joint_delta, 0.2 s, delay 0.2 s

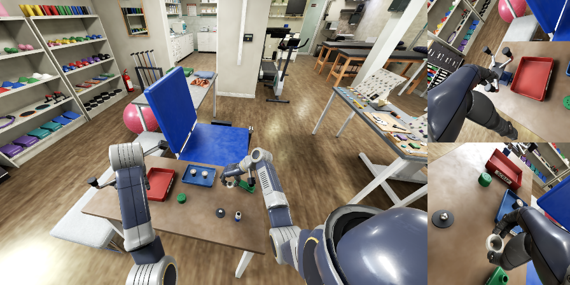R joints 36 28 -21 73 45 -87 -70, 513 -267 895, 0 0 -100, 57 82 0, 31, tips 15 22 124, 24 67 125, 6 68 125, -10 41 57, -22 41 52. L joints -40 43 27 94 -38 -97 17, 548 100 1078, 0 0 -100, -94 -34 0, 96, tips 15 12 123, 21 -106 124, 4 -106 125, -13 -107 122, -28 -104 102. Torso joints 686. Base. Camera 114 -31 1557, 71 -26 -65, -35 -94 0

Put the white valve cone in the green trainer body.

R588488566524447522572485t501514497i499494498m500493497r499501499l500501499 B500500500
